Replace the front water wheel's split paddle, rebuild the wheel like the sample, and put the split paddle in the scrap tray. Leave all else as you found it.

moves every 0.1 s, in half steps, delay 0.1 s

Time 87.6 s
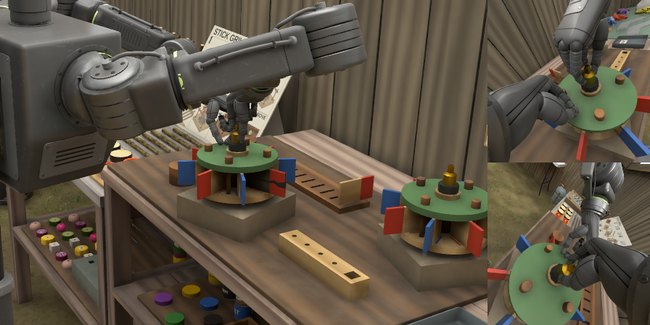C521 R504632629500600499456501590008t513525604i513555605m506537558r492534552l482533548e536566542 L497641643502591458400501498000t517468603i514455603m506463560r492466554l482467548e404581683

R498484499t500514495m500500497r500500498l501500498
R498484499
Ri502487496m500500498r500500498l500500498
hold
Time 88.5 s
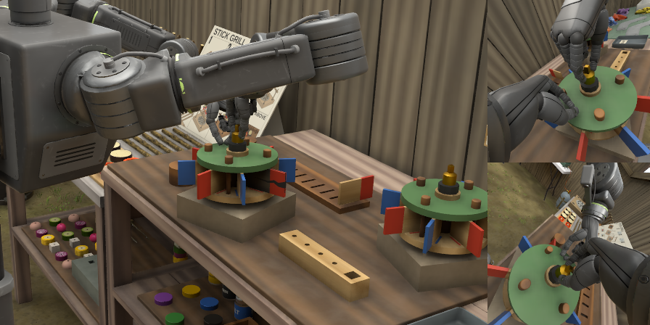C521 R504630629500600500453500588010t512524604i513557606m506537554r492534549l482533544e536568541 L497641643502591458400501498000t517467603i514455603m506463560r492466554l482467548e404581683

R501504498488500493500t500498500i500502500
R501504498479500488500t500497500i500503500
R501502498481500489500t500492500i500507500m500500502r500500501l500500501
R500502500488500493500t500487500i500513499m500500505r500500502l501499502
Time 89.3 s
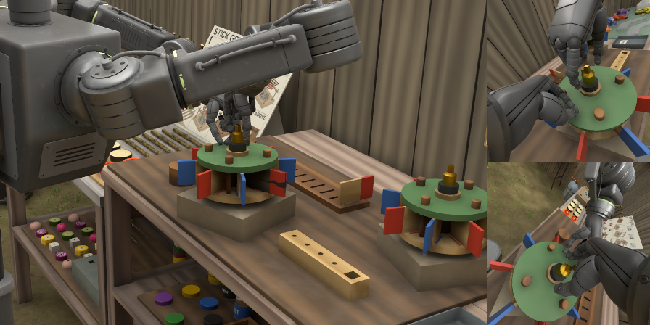C521 R504630629506599489453512588037t512506605i512575605m506536559r492534552l483532547e535565546 L497641643502591458400501498000t517467603i514455603m506463560r492466554l482467548e405581683

Rl500500501
Rr500500502l500500501
Rl500500501
hold
Rr499500501
Rl500500501
hold
R499500495
R499500474500506500500
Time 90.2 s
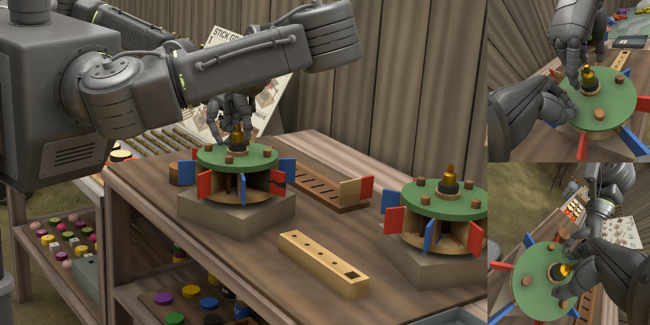C521 R504630629506599489453512588042t513502605i512576605m506536562r491533555l482532550e535565546 L497641643502591458400501498000t517467603i514455603m506463560r492466554l482467548e405581683

R497500452500512500500
R498500443499516502500
R500500452499518502500
R509500464499520502500
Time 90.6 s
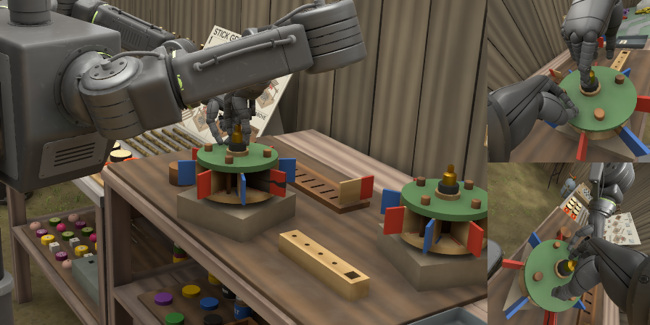C521 R504630623506599489458512590042t513502605i513577605m506536562r491533555l482532550e535564540 L497641643502591458400501498000t517467603i514455603m506463560r492466554l482467548e404581683

R516500472500520500500
R523500483500520500500
R529500494500518500500
R530502508500520500500
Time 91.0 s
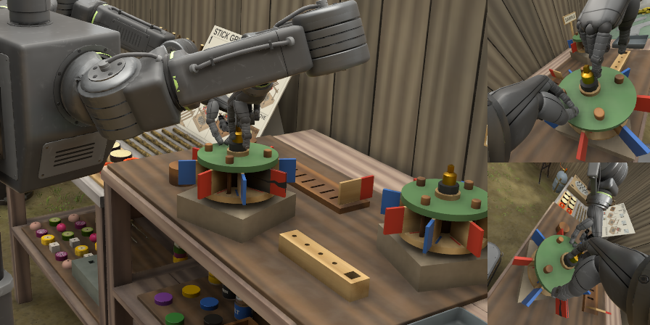C521 R505630617504599489469512594042t513502605i515577605m506536562r491533555l482532550e536563533 L497641643502591458400501498000t517467603i514454603m506463560r492466554l482467548e405581683

R527502520500520500500i498501500
R513502530498520499500i498502500
R494500534498518499500i499503500
R477500528500518500500e488480544
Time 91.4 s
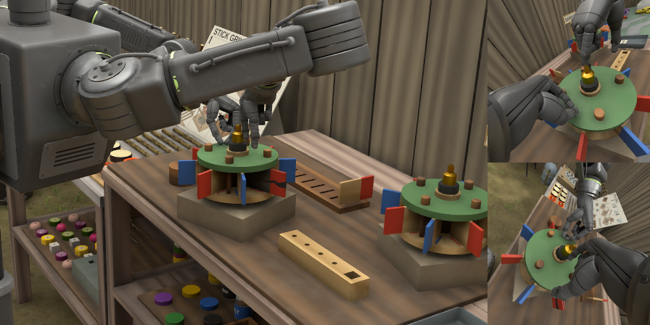C521 R510630620502599488480512597041t513502605i512575606m506536562r491533555l482532550e536563534 L497641643502591458400501498000t517467603i514454603m506463560r492466554l482467548e404581683

R466500520501518498500
R462500506501518498500i501501500
R461498496500518500500
R464500486500518500500
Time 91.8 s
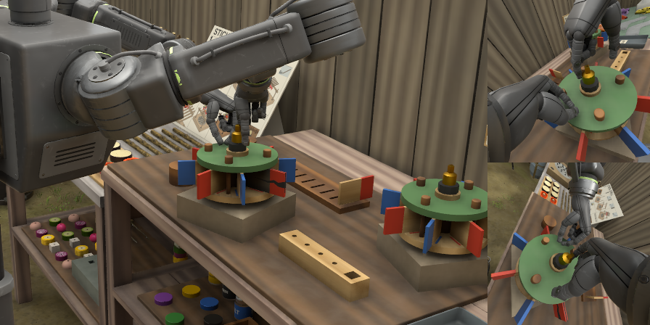C521 R506630624502599488491512599043t513502605i510579605m506536562r491533555l482532550e534559540 L497641643502591458400501498000t517467603i514455603m506463560r492466554l482467548e405581683

R471500479500518500500i503495501
R482500471500520500500i502494501
R493500468502520501500i501493501
R507500472502520501500i500493500
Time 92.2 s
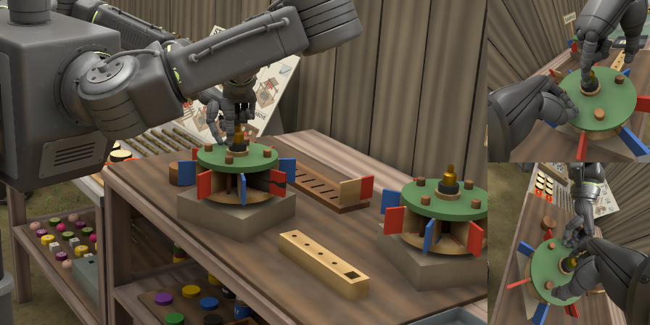C521 R500630621500599488502512599044t513502605i514580605m506536562r491533555l482532550e533557541 L497641643502591458400501498000t517467603i514455603m506463560r492466554l482467548e405581683

R517500478500518500500i499496500
R526500487499518502500e500496484
R530500496497518501500i499501500
R527500513500518500500i499503500
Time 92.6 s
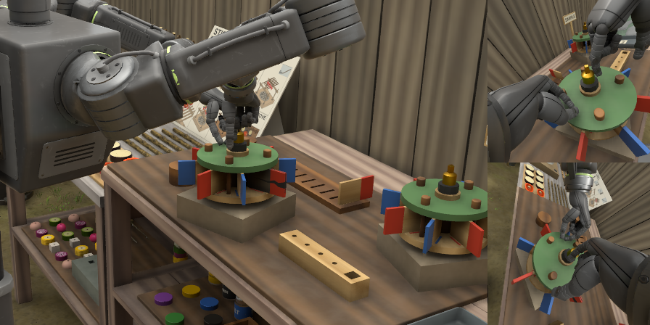C521 R502630617499599488514512598040t513502605i514573605m506536562r491533555l482532550e533557537 L497641643502591458400501498000t517467603i514455603m506463560r492466554l482467548e405581683

R520500525500520500500
R503500534500520500500
R486500536500520500500i500502500
R474500529501518498500
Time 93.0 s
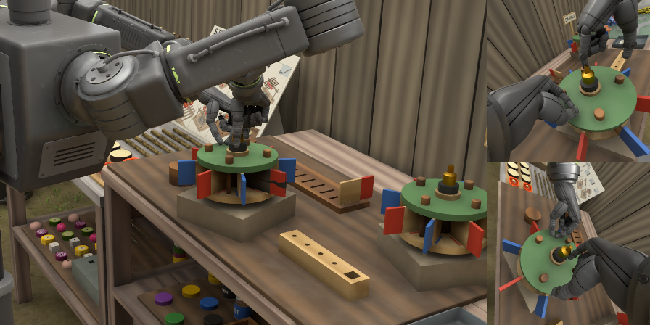C521 R506630620497599488525512596041t513502605i512575606m506536562r491533555l482532550e533557539 L497641643502591458400501498000t517467603i514455603m506463560r492466554l482467548e405581683

R466500520501518498500i501501500
R463500509500518500500
R463500497500518500500
R468500488500518500500i502495500
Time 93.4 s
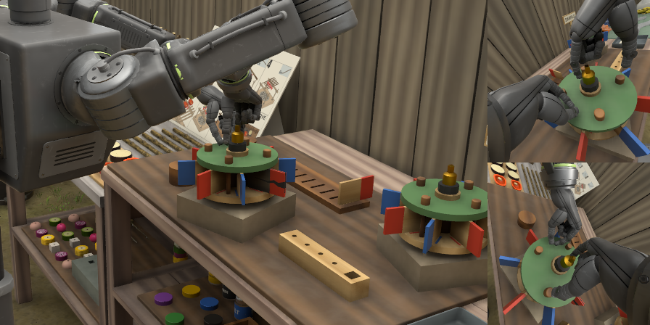C521 R501630624496599489536512593044t513502605i512581605m506536562r491533555l482532550e531555547 L497641643502591458400501498000t517467603i514455603m506463560r492466554l482467548e405581683

R475500479500518500500i501493501e490488510
R485500473500518500500i500492501
R497500468500518500500i499493501
R510500471500520500500i498495500
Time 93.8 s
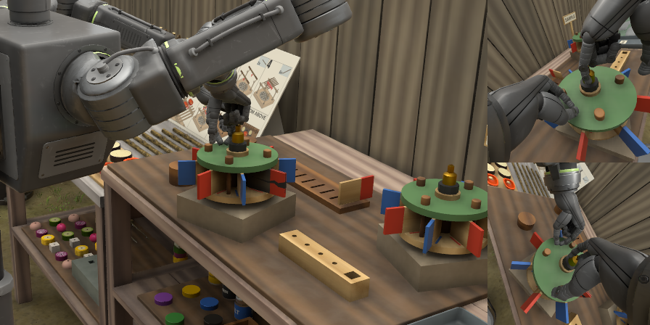C521 R496630622495599490546512588043t513502605i515578605m506536562r491533555l482532550e529554549 L497641643502591458400501498000t517467603i514455603m506463560r492466554l482467548e405581683

R521502475499520502500i498496500
R529502489499520502500i498501500
R532502505500518500500i499503500
R525502521502518497500
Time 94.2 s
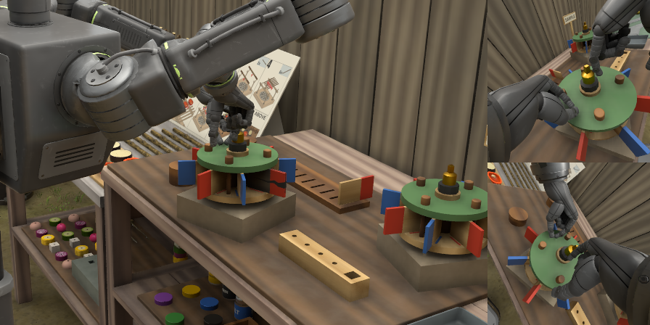C521 R499630618493599490556512582040t513502605i513573606m506536562r491533555l482532550e530554546 L497641643502591458400501498000t517467603i514455603m506463560r492466554l482467548e404581683

R514502536508520493500i500502500
R510508552513520489500
R511512562515518486500e483506562
R510510547511512488500
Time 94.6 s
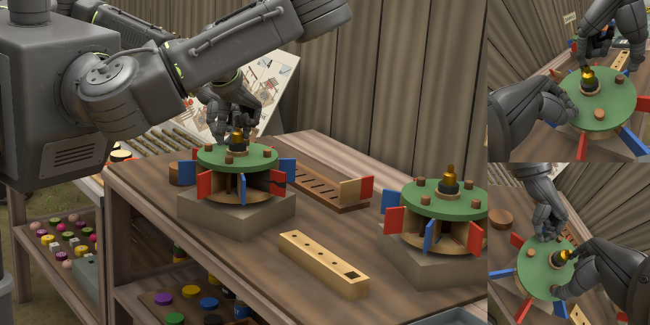C521 R502631623495600495565507576042t513502605i512576606m506536562r491533555l482532550e529555551 L497641643502591458400501498000t517467603i514455603m506463560r492466554l482467548e404581683

R506506526
R503502506504502498500
hold
Rm499500501
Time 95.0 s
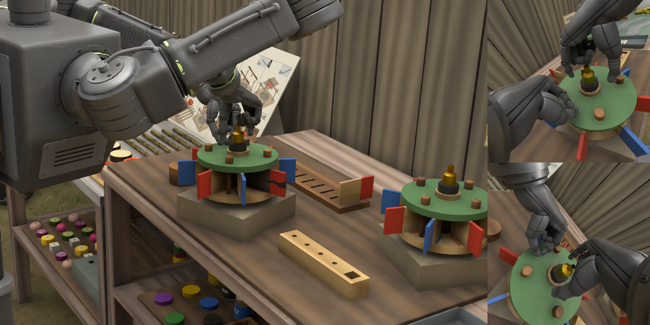C521 R504632629500600500569500572042t513502605i512576606m506536562r491533555l482532550e527555557 L497641643502591458400501498000t517467603i514454603m506463560r492466554l482467548e405581683

R500500500t500502500i500499500
R500498500t500504500i500497500
R501498498
Rt500504500i500496500
R501502498t500503500i500496500
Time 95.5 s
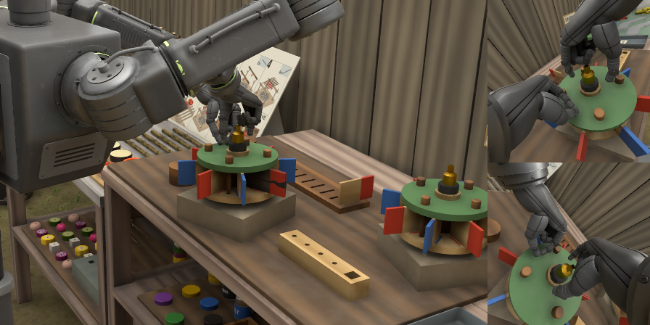C521 R504632629500600500569500572037t513505605i512574606m505536563r491533555l482532550e528555557 L497641643502591458400501498000t517467603i514454603m506463560r492466554l482467548e404581683

Rt499503500
Rt500503500i500496500
R500500500t500503500i500496500
Rt500504500i500496500
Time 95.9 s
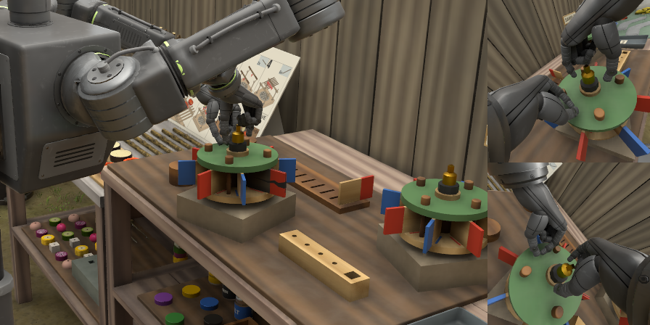C521 R504632629500600500569500572032t512509605i513570606m505536563r491533555l482532550e528555557 L497641643502591458400501498000t517467603i514455603m506463560r492466554l482467548e404581683

Rt500504500i500495500
Rt500504500i500495500
Rt500504500i500494500
Rt500504500i500494500
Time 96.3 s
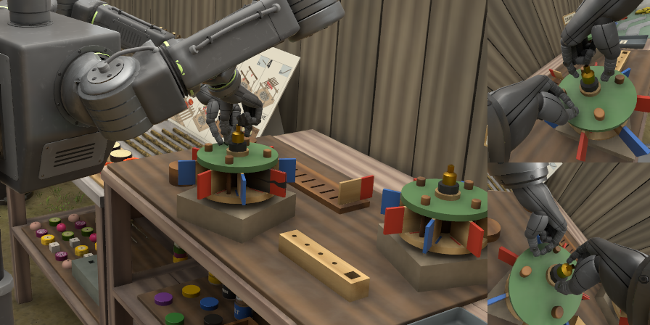C521 R504632629500600500569500572025t513513605i513564606m505536563r491533555l482532550e528555557 L497641643502591458400501498000t517467603i514455603m506463560r492466554l482467548e405581683

Rt500504500i500494500
Rt500504500i500494500
Rt500504500i500494500
R500500500500492500500t500505500i500493500
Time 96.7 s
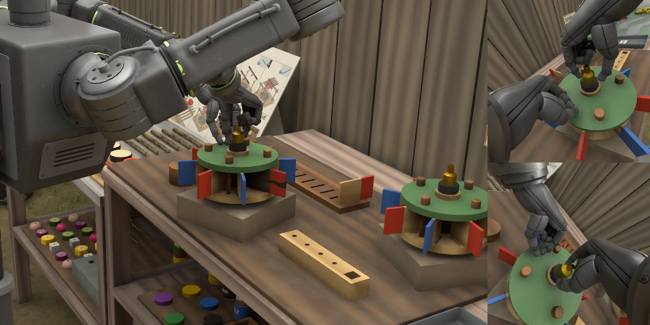C521 R504632629500600500569500572017t513518605i513558606m505536563r491533555l482532550e528555557 L497641643502591458400501498000t517467603i514455603m506463560r492466554l482467548e405581683

R500500500500454500500t500505500i500499499
R499502497499410502500t500505500e525508436
R500502496499382502500t500505500
R500502496499374502500t500504499i501490499m501500500
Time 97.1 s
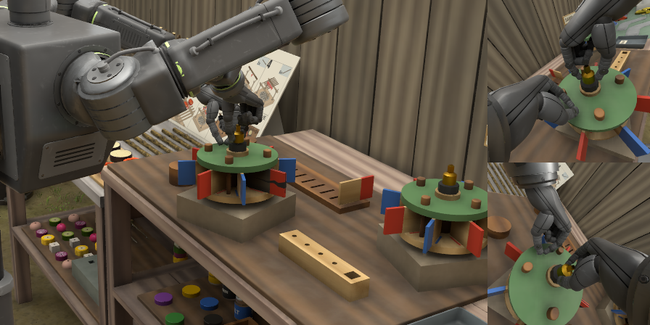C521 R504632629500600499543501590011t513523605i513557605m505536562r491533555l482532550e531556549 L497641643502591458400501498000t517467603i514455603m506463560r492466554l482467548e405581683

R500500500502382501500t500508497i502485497m500500498r500500498l500501498
R501498503503394499500t501512495i503480494m500500497l501500498e519534472
R501498503504404500500r500500497l501500498e534588478
R500496500503428502500m500500497l501500498
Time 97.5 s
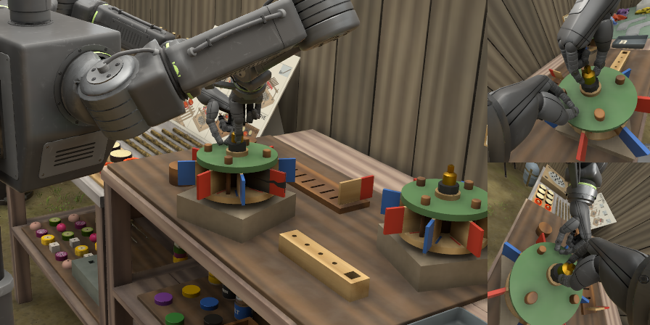C521 R504633629501600499483501599008t513525604i513555606m505536561r491533554l482533549e532557544 L497641643502591458400501498000t517468603i514455603m506463560r492466554l482467548e405581683

R499492497501458503500t501514496i502484495r500500498l501500498e521568487
R498488499m500500497r500500498l500500498
R498482499500496500500r500500498l500500498
R498482499
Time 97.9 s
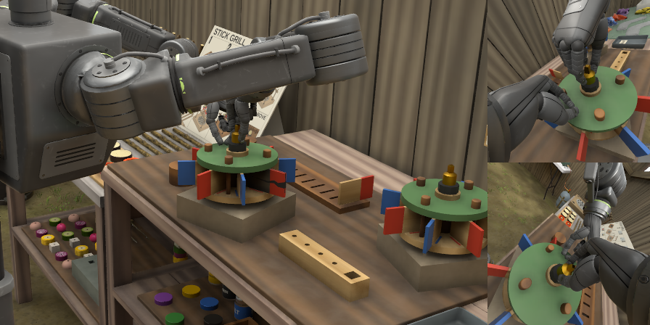C521 R504632629500600500453500588009t513525604i512555606m505536558r492533552l483533547e537569541 L497641643502591458400501498000t517468603i514455603m506463560r492466554l482467548e404581683

Rt501513496i503483494m500500498r500500498l500501498
hold
hold
Rt501512497i502484495m500500498r500501499
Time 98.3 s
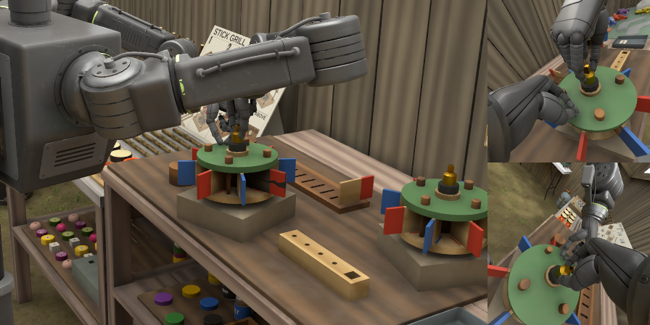C521 R504631629500600500453500588009t513524604i513555606m505537555r492533549l482534544e537569541 L497641643502591458400501498000t517468603i514455603m506463560r492466554l482467548e404581683

R501494498t501506498i501493498m500500499
Rt500500499i500501500m500500501r500500501
R501496498498500499500t500499500i500501500r500499501
R499500497488500493500t500498500i500501500
R501504498478500490500t500497501i500502500
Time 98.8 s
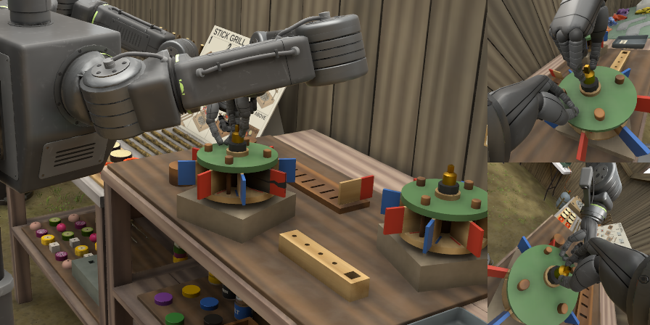C521 R504630629501600500453500588011t513524604i512557606m505536555r492533549l482534544e537569541 L497641643502591458400501498000t517467603i514455603m506463560r492466554l482467548e405581683

R500504500479500488500t500496500i500503499
R500502500t500491500i500509499m500500502r500500503l500500501
Rt500486500i501514498m500500505l500499504
R501500498500500500500t500483500i501517499m500500505
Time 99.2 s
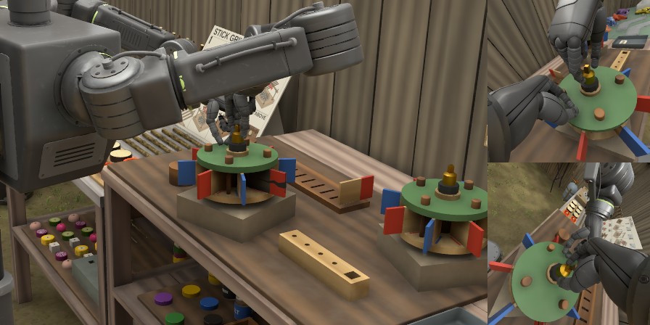C521 R504630629506599490453512588018t513519604i512562606m505536556r492533550l482534544e535566545 L497641643502591458400501498000t517467603i514455603m506463560r492466554l482467548e405581683

Rt500488500i500510500m500500504r500500502
Rm500500503l500500502
hold
Ri500499500r500500501
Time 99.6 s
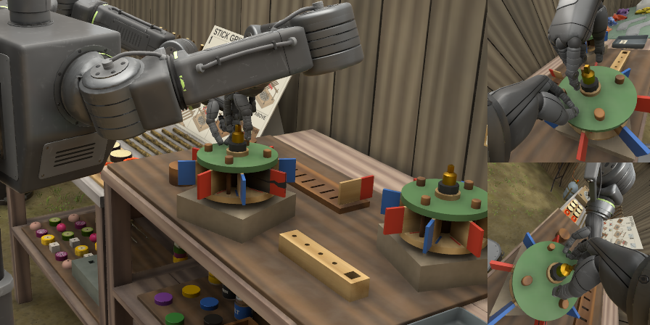C521 R504630629506599490453512588042t512503604i512577605m505536562r492533553l482533548e535566545 L497641643502591458400501498000t517467603i514455603m506463560r492466554l482467548e405581683

Rl501500501
Rr500501501
hold
Rr500501501
hold
R499500497
R498500476500506500500
R497500452500512500500
R498500443500518500500
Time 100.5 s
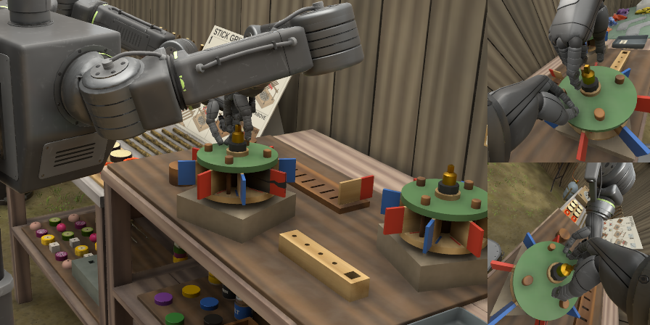C521 R504630628506599490454512588042t513502604i513576605m505536562r492534555l482533550e535566544 L497641643502591458400501498000t517467603i514455603m506463560r492466554l482467548e405581683

R501500450499520502500
R508500463499520502500
R516502472499518502500e499490469
R523500483500518500500e499492478
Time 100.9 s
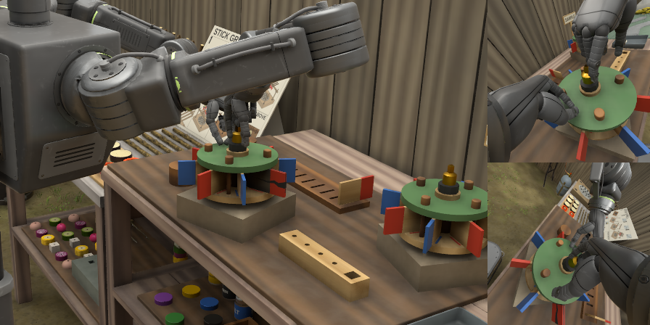C521 R504630619505599489464512592043t513502604i513578605m505536562r492534555l482533550e536564536 L497641643502591458400501498000t517467603i514455603m506463560r492466554l482467548e405581683

R529500494498518499500i499498500
R530500508498520499500i497498500
R527502520498520499500
R513500530500520500500i498502500
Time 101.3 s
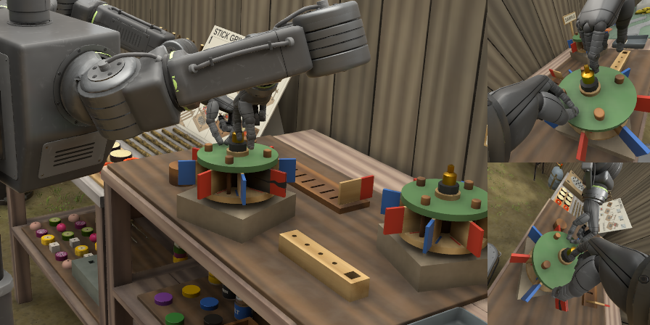C521 R508630617503599488474512596041t513502604i513574605m505536562r492534555l482533550e536563532 L497641643502591458400501498000t517467603i514454603m506463560r492466554l482467548e405581683

R494500534500520500500
R479500529500520500500i500502500
R467500520501518498500i501501500
R462500506501518498500i502501500
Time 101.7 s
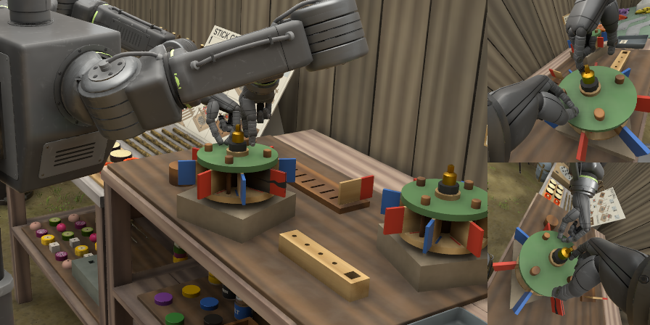C521 R509630622502599488486512598041t512502604i511576605m505536562r492534555l482533550e535562538 L497641643502591458400501498000t517467603i514455603m506463560r492466554l482467548e405581683

R461500496500518500500e490478517
R465500485500518500500e491480508
R471500479500518500500i502495501e493484500
R482500471500518500500i502493501e497490489
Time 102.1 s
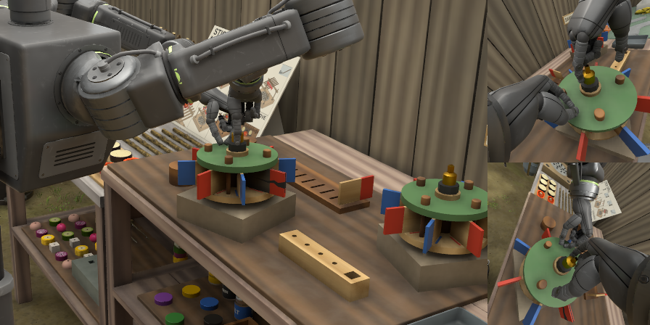C521 R502630622501599488498512599044t513502604i513582604m505536562r492534555l482533550e533557541 L497641643502591458400501498000t517467603i514455603m506463560r492466554l482467548e405581683

R492500470500518500500i501492501
R507500472500520500500i500493501
R516500477500520500500
R526500487500518500500i498499500
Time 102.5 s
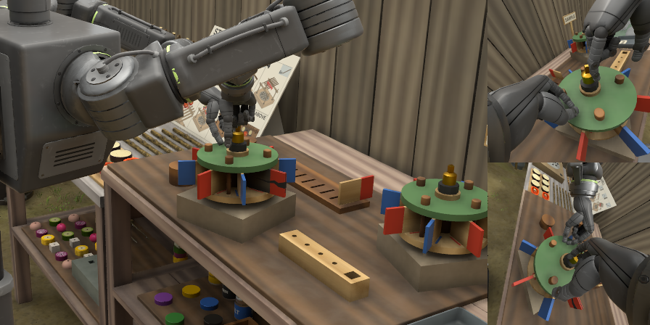C521 R501630618499599488510512599040t513502604i515574606m505536562r492534555l482533550e533557538 L497641643502591458400501498000t517467603i514455603m506463560r492466554l482467548e405581683

R530500496500518500500i498502500
R527500513500518500500
R519502527500520500500i500503500
R503500534500520500500
